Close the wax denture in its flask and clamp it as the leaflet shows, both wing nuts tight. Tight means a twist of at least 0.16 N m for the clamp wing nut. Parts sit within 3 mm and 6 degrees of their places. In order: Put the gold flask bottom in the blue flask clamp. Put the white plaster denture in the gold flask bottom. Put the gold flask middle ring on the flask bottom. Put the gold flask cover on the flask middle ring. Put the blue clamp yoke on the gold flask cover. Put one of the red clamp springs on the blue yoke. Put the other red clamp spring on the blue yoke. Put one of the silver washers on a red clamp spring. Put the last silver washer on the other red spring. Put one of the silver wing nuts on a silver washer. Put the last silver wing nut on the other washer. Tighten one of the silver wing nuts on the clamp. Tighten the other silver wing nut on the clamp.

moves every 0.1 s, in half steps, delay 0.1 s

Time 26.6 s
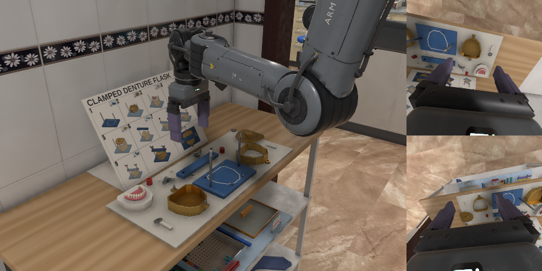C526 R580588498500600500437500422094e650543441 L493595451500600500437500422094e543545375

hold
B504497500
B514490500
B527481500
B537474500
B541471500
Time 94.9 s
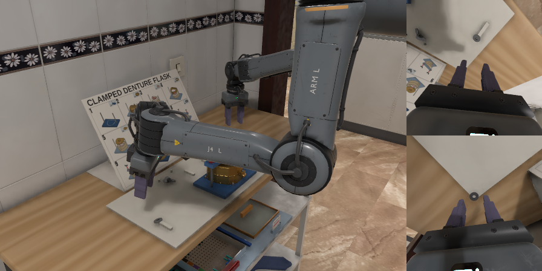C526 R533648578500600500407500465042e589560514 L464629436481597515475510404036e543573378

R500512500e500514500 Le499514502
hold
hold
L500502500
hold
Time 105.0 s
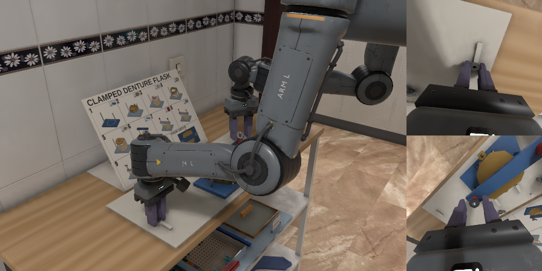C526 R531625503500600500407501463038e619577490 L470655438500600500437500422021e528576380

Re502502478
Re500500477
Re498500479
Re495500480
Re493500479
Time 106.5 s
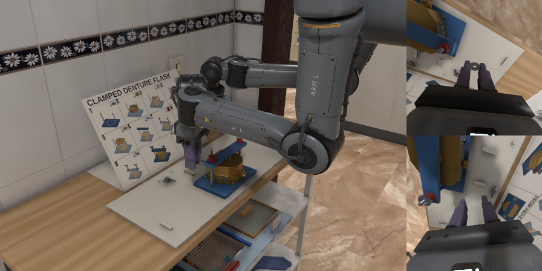C526 R509631518501600500405501532035e597573491 L497623463499600500462500408021e553577399

R438570543501556502500 L558468552501488498500e499502496
R458560526501532502500 L538502534e487504488
R480544513501514502500 L522518519
R495522505 L509512507
hold
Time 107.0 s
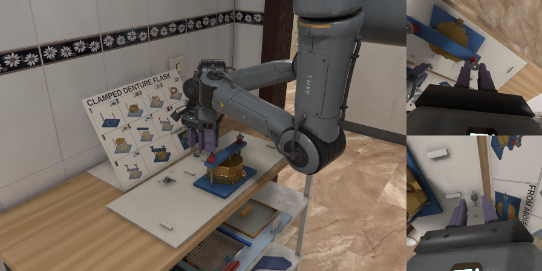C526 R497646526500600500423500563035e578564496 L508619473500600499469499405021e553577399

hold
hold
hold
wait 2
L498500501502498507500
L497500503506498516500
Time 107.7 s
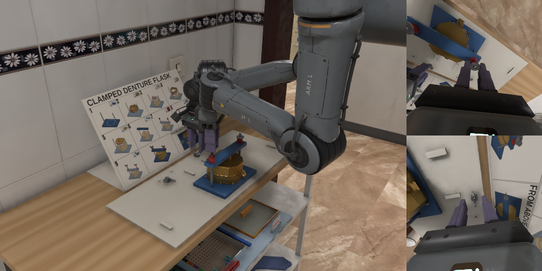C526 R497647526500600500423499563035e578564496 L508619473500600500469500405021e553577399

L495500503509500521500
L496500501508500523500
L495500503508500523500
L495502503508502523500
L496500501509502521500
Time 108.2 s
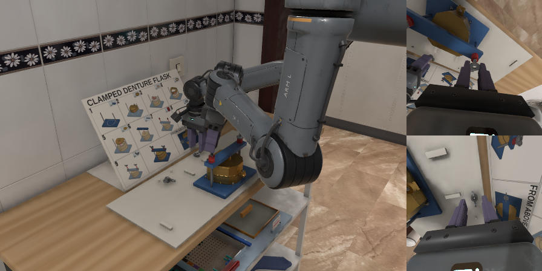C526 R497647526500600500423499563035e578564496 L507619474478597507470500405021e538577386

L498500499508500517500
hold
hold
hold
hold
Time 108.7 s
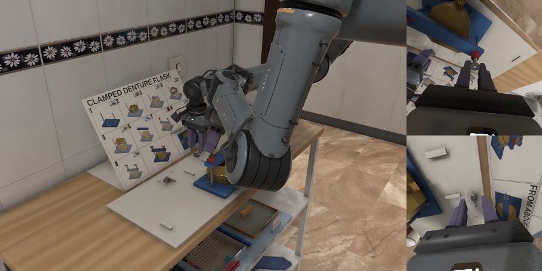C526 R497647526500600500423499563035e578564496 L506619474469594511469501405021e524575380

hold
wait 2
R500502500
R500508500 L500502500
R500510500 L498504499
R500510500 L498506499
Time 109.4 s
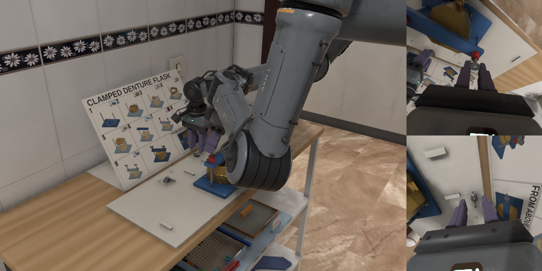C526 R497648526500600500423500563035e577564496 L506620474469594511469500405021e524575380

R500510500
R500512500 L500504500
R500512500 L500504500
R500510500 L500504500
R500510500 L500504500
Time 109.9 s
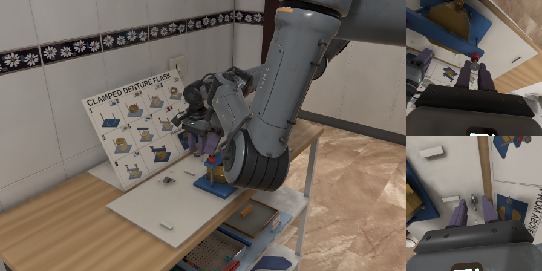C526 R497650526500600500423499563035e576563496 L506621474469594511469500405021e523574380

R500512500499500498500 L498504499
R499512502 L498504499
R499510502 L500506500
R500508500 L500510500
L500512500
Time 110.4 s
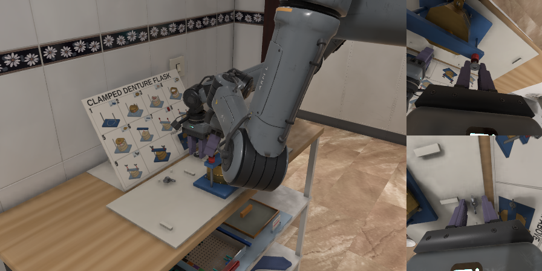C526 R497654526501600500423501563035e573560498 L506622474469594511469501405021e522574380

L500510500
L500512500
L500510500
L500508500
L500508500
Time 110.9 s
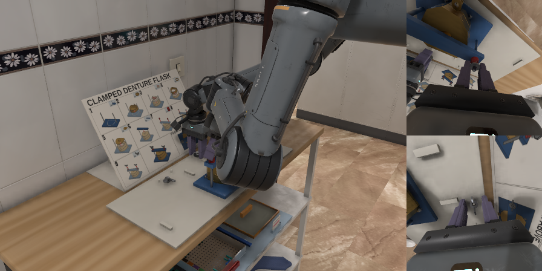C526 R497654526501600500423501563035e573560498 L506625474469594511469500405021e520574380

hold
hold
L500510500
L500514500
R502500501 L500516500
hold
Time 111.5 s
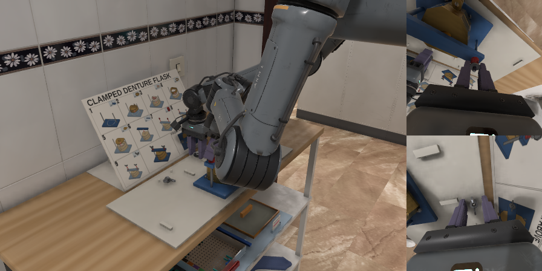C526 R497654526501600500423501563035e573560498 L506626474469594511469501405021e520573380

hold
hold
R498500499500500500465 L498500499500500500517
hold
hold
R500500500
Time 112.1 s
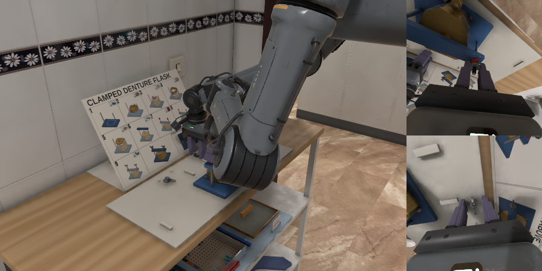C526 R497654526501600500423501563035e573560498 L506627474469594511469501405021e519573380

hold
L502500501
hold
hold
hold
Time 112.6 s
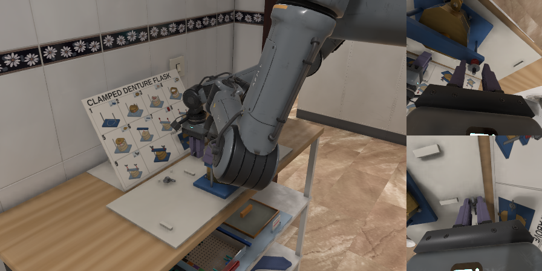C526 R497654526501600500423501563017e573560498 L506627474469594511469501405038e518573380

R502498501 L500498500
R502486501e507490504 L500486500e497486503
R500470500e505472504 L502470501e497468503
R499456502e504462499 L499456502e502460501
R498450499e507466496 L498452499e506462500
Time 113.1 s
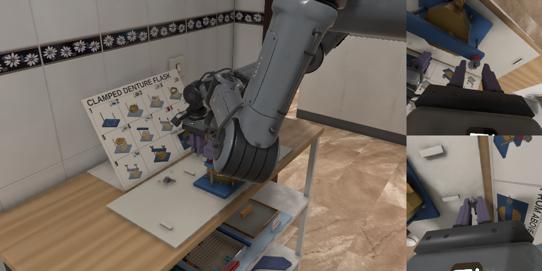C526 R497649526501600500423501563017e574558498 L506622474469594511469501405038e519570380

R501456498e505466497 L501456498e504462501
R502462501e502462499 L500460500e499460502
R500468500e498458501 L500466500e494458500
R498480499e493462504 L500482500e487464501
Re495482503 Le491482502
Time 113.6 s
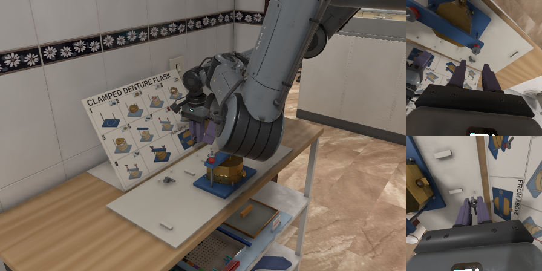C526 R497638526501600500423501563017e574547498 L506611474469594511469501405038e519559380

hold
L502498501
hold
R499498502 L500500500500500500522
L484512504496504499500
